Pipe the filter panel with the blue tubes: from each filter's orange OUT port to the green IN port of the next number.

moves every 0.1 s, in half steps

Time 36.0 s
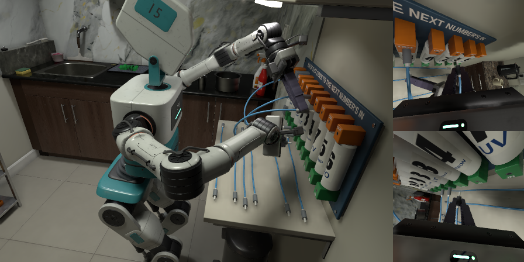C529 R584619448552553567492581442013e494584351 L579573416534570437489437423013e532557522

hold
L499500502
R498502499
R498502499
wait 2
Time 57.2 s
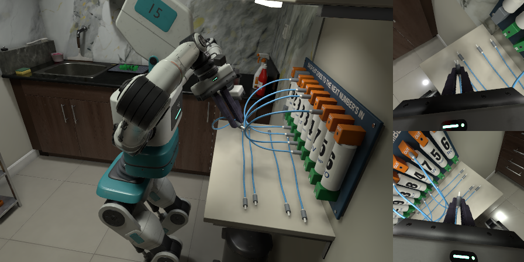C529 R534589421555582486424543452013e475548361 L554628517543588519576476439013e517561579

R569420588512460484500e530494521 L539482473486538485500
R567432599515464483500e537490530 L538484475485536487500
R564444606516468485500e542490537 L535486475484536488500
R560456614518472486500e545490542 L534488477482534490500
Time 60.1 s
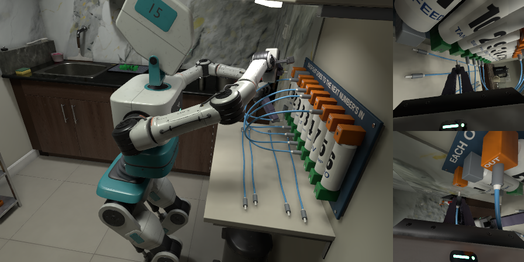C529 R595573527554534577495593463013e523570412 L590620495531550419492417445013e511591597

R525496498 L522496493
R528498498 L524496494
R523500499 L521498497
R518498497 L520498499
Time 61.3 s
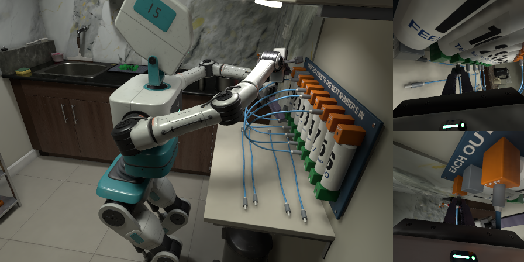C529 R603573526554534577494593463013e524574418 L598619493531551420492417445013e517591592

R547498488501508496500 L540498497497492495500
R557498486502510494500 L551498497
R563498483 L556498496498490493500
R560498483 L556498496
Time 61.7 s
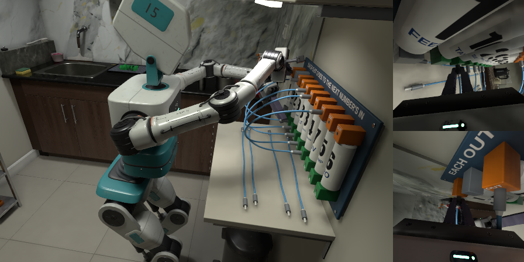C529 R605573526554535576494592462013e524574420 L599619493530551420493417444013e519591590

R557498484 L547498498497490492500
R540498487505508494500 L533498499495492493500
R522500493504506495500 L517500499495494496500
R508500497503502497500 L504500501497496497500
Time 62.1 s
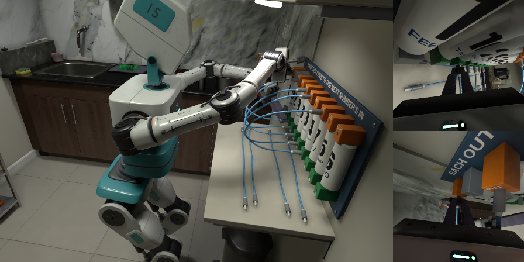C529 R605573526554535577494592462013e524574419 L599619493531551419492417445013e518591591

R497500500503500500500 L496500502498498499500
R496500499 L494500500e493494505
hold
hold
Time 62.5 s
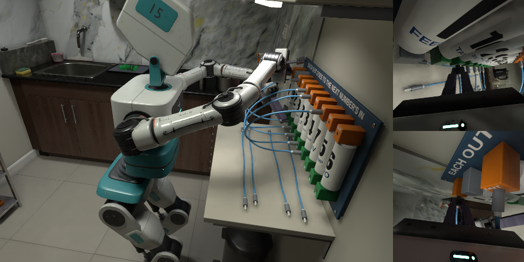C529 R605573526554533577495593463013e524574417 L599619493532550419492417445013e517591592

hold
R496500499500500500510 L494500500500500500510
hold
R494500500
hold
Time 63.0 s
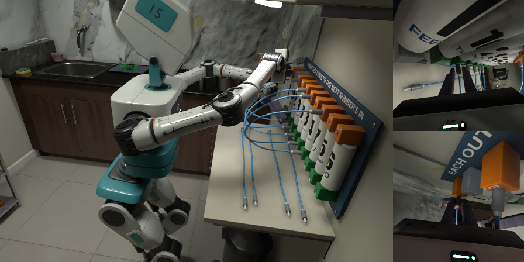C529 R604573526554533577495593463023e524574417 L598619493531550419492416446023e517591592

hold
hold
R486492488497502500500 L494502519502498501500
R459478464493504502500 L485502551504494501500
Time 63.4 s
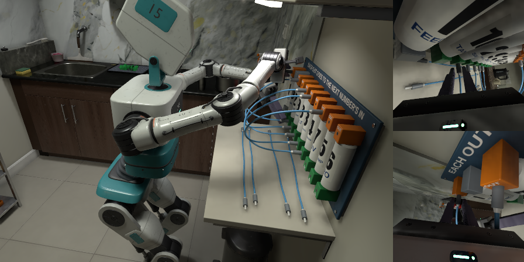C529 R603572525554534577494593463023e524573416 L598619495532550420493417445023e516591593

R434466445488506505500e472440435 L483516583510486504500
R418460436484508510500e459428437 L487542606518476510500
R409464431477510514500 L493562611522470517500
R399474427473512522500 L498570608524468524500
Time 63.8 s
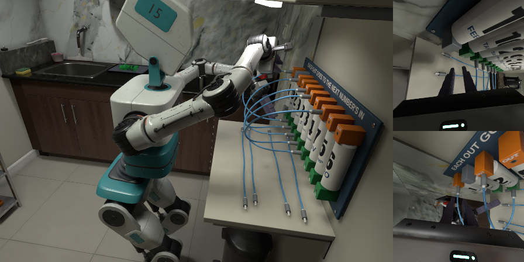C529 R586564511557546568486587453023e516559402 L595627516540561432508424436023e504592601

R393494427472512526500 L497560591525468530500
R392520429476512527500 L493536563522470535500
R396542430481510528500 L485510535518476540500e528466480
R401558431485508529500 L480486514513480543500
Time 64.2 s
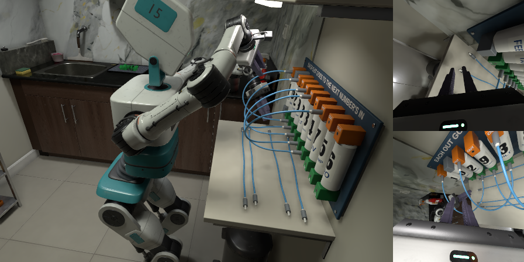C529 R564567495552567554467573441023e506549393 L593636530534580451540441430023e505589600

R405572435489508528500 L473470500507482541500
R411580435492510527500 L468462488503486540500
R416582432493514526500e472510441 L465460482500486537500
R423586427492516525500e469510444 L463462481498486536500
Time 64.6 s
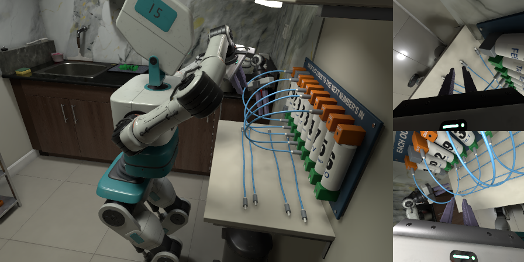C529 R547581483543577546451563440023e500551379 L587629529516588456562456435023e512582594

R431584421492520525500e470514447 L461470481495484533500
R442582412490528526500e468514448 L459482486494482532500
R453580402489534525500 L458496493492480527500
R464574396489538525500 L459510498492480525500
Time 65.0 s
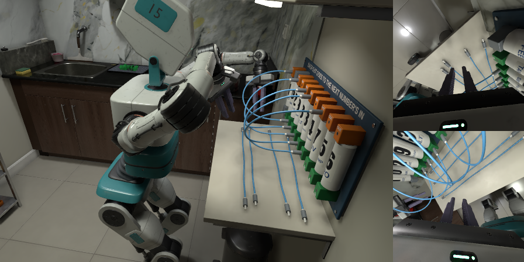C529 R532602461536588532428548450023e493554367 L578624526500588453580472447023e513580592

R477570390489542528500 L460520503490480523500
R493566384489542528500e469530454 L462524504489480522500
R504560384493540526500e467538453 L463524505487480521500
R513554386496538526500e469546451 L466522505486482519500
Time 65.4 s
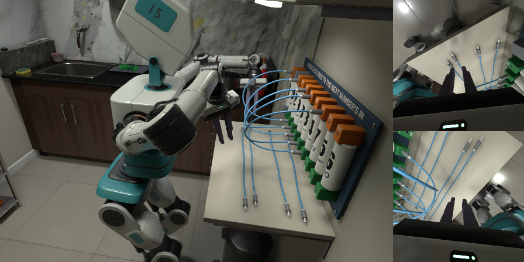C529 R529616437525595517408529473023e486562356 L569629527493583445591483463023e508584598

R522554387500536527500e472552454 L469518502484484521500
R530552388504534525500e470554458 L472516499482484521500
R534552392507532522500 L476514494480484520500
R539552395508530521500 L478514491479486518500
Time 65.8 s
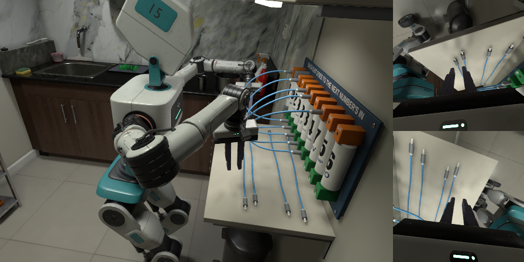C529 R535628412510598516401511499023e479574346 L563632526489574433597493476023e502590602

R542552409508524518500 L486516485481488515500
R541550432508518512500 L496524478487490512500
R531536458503512505500 L502522480491494508500
R516516482
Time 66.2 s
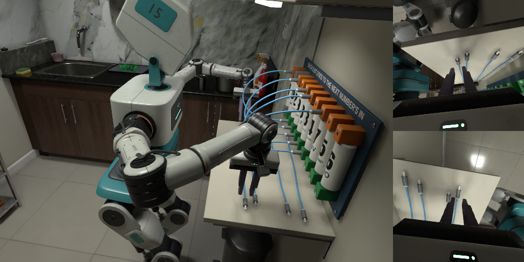C529 R542637398503598521401500513023e478581343 L561636523488565425599500484023e500593603

R504502498498500499500
hold
hold
hold
hold
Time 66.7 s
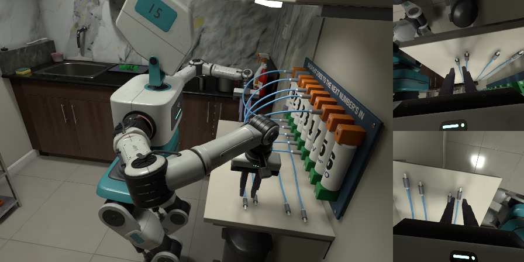C529 R543638397503598520401500514023e478581343 L561637522488564424599500484023e501593603

R500498503
hold
hold
hold
R498514499 L498514490
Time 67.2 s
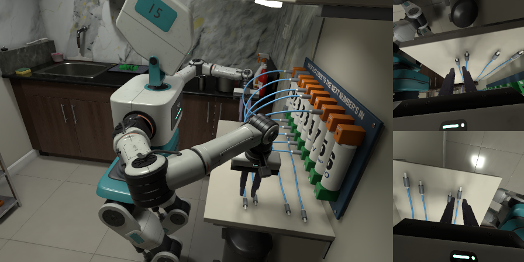C529 R543638397503598520401500514023e478581343 L561637522488564424599500484023e501593603

R498528499 L496528480
R500530500 L494530479
R500526500 L497526482
R500522500 L498522485
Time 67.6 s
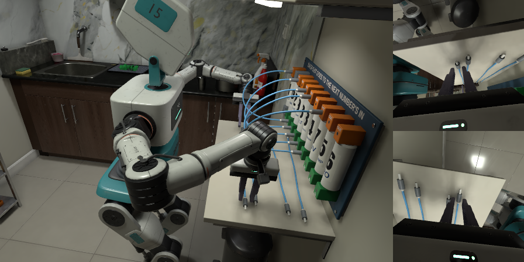C529 R543643397503598520401500514023e478583343 L561642519488564424599500484023e502594602

R500518500 L498520487e505498497
R500512500e497498500 L498512493e503494500
L500502497
R500498500
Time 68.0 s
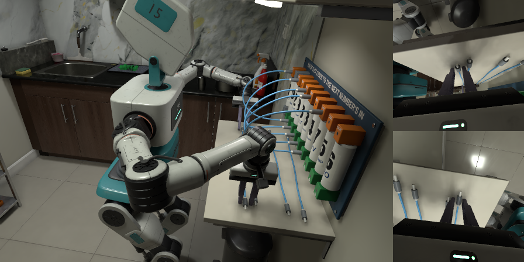C529 R543647397503598520401500514023e478584343 L560645516488564424599500484023e502593602

hold
hold
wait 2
R498502499
hold
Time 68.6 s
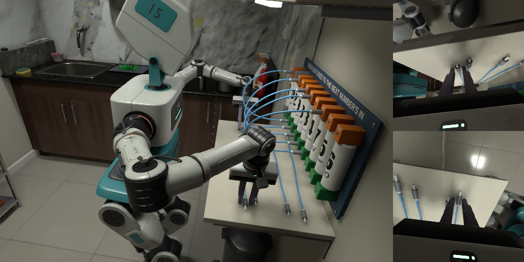C529 R543646397503598520401500514023e478584343 L560645516488564424599500484023e502593602

hold
hold
R475500504500500500493 L475500504500498500493
R451500507 L449500506503498500500
R441498509490500502500 L440500508522498496500
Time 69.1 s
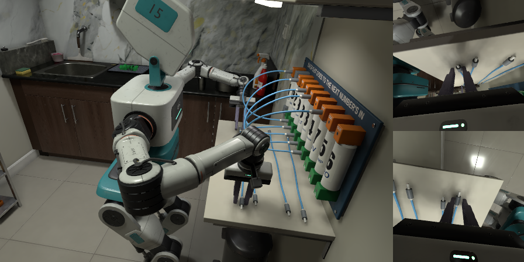C529 R538647398503598520401500514023e474585341 L555645517488565425599500485023e497595604

R445502508478500504500 L445504511543500493500
R454504504471500506500 L455506511558500492500
R460502503468500506500 L463506512563500492500
R466500502468500506500e537462525 L468506509566500492500e557440468
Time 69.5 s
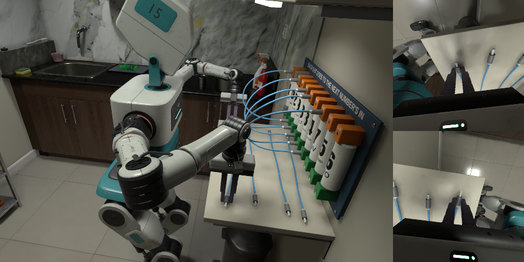C529 R527647399500600500401500514016e477581343 L544646519494589456599500485016e498591604

R470498503469500505500 L472508507566500492500e572426449
R475498502469500505500 L476506506566498492500e579416431
R482498500468500506500 L482502505565498490500e583412405
R490496499468500506500 L490498505565500490500e582414383
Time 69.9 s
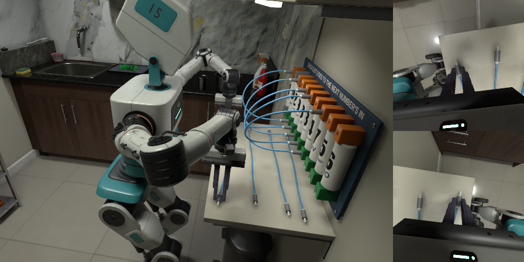C529 R522646399497597476401500514016e487573350 L539647521501600504599500486016e514573589

R496496499471500506500 L497496503560500492500e574428371
R500500497478500504500 L500498503548500494500
R500504497485500502500 L499502502532500497500
R500504500 L500504500515500498500
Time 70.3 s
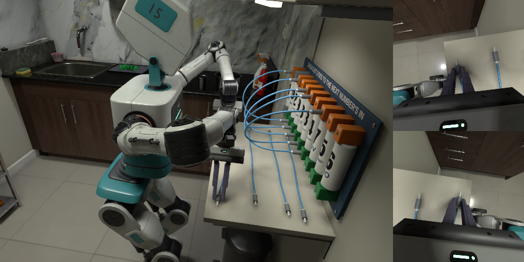C529 R521646399494591459401500514016e496568359 L539646521506591540599500486016e527562565

R500502500497500500500
hold
hold
hold
